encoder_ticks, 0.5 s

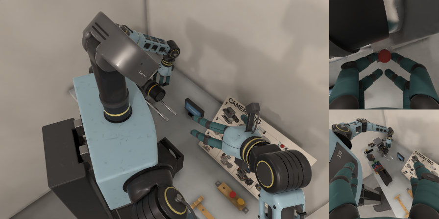R joints 46 59 0 138 128 -81 95, 282 -105 587, 4 84 -54, 96 -18 -22, 112, tips 19 -66 131, 19 66 131, -19 66 131, -19 -66 131. L joints 44 73 -74 73 -95 77 89, 345 524 110, -30 0 -95, 0 100 0, 21, tips 19 19 132, 19 -18 131, -19 -11 128, -19 9 128. Torso joints 920. Base. Camera 19 -397 1113, 23 58 -78, 93 -36 0
2571,2724,2044,3621,3508,1124,3130,112,19,-66,131,19,66,131,-19,66,131,-19,-66,131,2548,2877,1210,2874,971,2926,3061,21,19,19,132,19,-18,131,-19,-11,128,-19,9,128,920,0,0,2048

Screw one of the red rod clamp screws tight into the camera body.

2574,2723,2040,3621,3506,1126,3131,112,19,-66,131,19,66,131,-19,66,131,-19,-66,131,2545,2871,1209,2845,976,2922,3038,24,19,21,131,19,-19,131,-19,-13,128,-19,11,128,920,0,0,2048
